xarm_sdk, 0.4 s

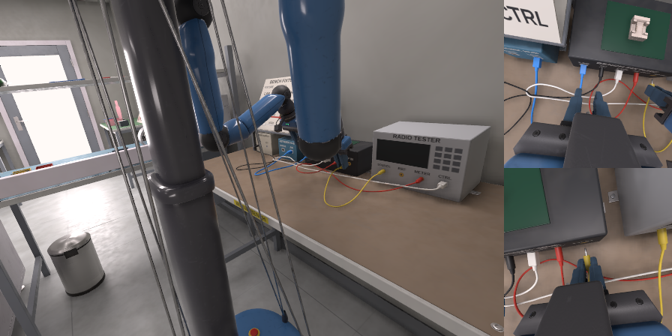R 515 38 60, 37 2 -93, 4 -100 0, 11. L 479 222 133, 40 0 -91, 0 -100 0, 24. Base. Camera -264 -531 403, 51 79 -33, 81 -57 -11
right.set_servo_cartesian([515.1, 37.8, 60.2, -179.8, -22.0, 2.0])
right.set_gripper_position(99)
left.set_servo_cartesian([478.6, 221.6, 133.5, 180.0, -23.8, -0.1])
left.set_gripper_position(216)
base.move(0.0, 0.0, 0.0)

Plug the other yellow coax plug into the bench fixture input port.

right.set_servo_cartesian([525.5, 38.5, 60.8, -180.1, -21.6, 1.6])
right.set_gripper_position(0)
left.set_servo_cartesian([478.9, 221.7, 133.3, 180.0, -23.8, -0.1])
base.move(0.0, 0.1, 0.0)
